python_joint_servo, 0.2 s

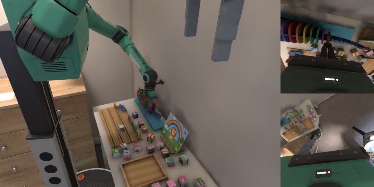R joints 141 -11 104 98 41 84 102, 420 -551 800, 0 0 -100, 0 -100 0, 110. L joints 48 46 -94 94 54 -60 74, 466 261 126, 1 0 -100, 25 -97 0, 5. Torso joints 921. Base. Camera 292 -847 889, 8 85 -52, 99 -11 -2
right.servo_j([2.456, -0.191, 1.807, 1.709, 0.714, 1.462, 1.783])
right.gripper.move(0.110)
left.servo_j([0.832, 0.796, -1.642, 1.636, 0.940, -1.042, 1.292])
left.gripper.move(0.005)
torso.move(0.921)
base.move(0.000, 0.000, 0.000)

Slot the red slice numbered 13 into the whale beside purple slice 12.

left.servo_j([0.828, 0.792, -1.643, 1.628, 0.941, -1.035, 1.288])
left.gripper.move(0.000)
